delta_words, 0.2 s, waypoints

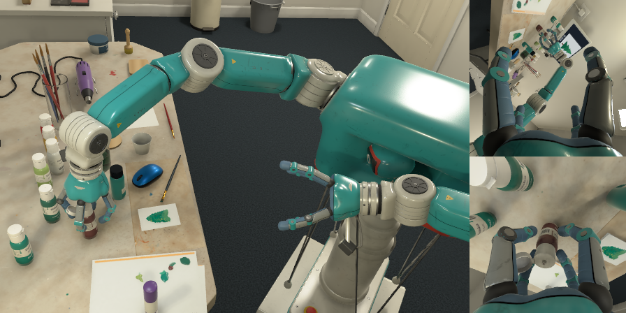R -236 709 590, -8 99 -6, 100 8 -5, 47, tips 0 -30 123, 30 0 123, 0 30 123, -29 0 123. L 161 548 538, -95 26 19, -20 0 -98, 126, tips 0 73 123, 73 0 123, 0 -73 123, -73 0 123. Camera 770, 7 65 76, 99 -11 0

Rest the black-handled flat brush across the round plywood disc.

R right 0 open 6t500497500i503500500m500503500r496500500 L right 0t500500500r500500500
